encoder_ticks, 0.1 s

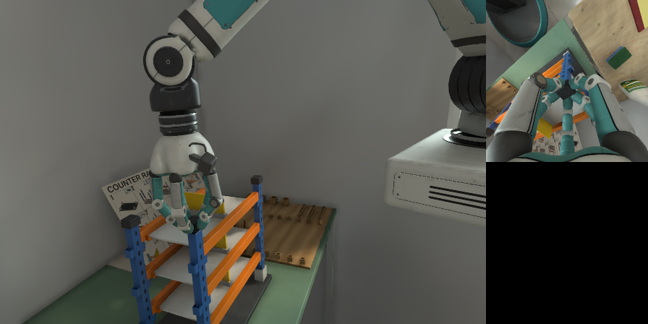R joints -52 31 99 1 51 30, 390 435 1142, -3 -1 -100, 93 36 -3, 16, tips 0 -19 146, 17 -5 145, 7 13 144, -7 13 144, -18 -7 145. Torso joints 875. Base. Camera -13 699 1368, 69 -67 -26, -71 -71 -5
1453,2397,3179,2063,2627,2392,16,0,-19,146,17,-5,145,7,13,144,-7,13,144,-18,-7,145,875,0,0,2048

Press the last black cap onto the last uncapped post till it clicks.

1453,2402,3181,2063,2620,2392,1,0,9,126,-17,0,119,11,-10,133,-11,-8,134,17,-2,119,875,0,0,2048
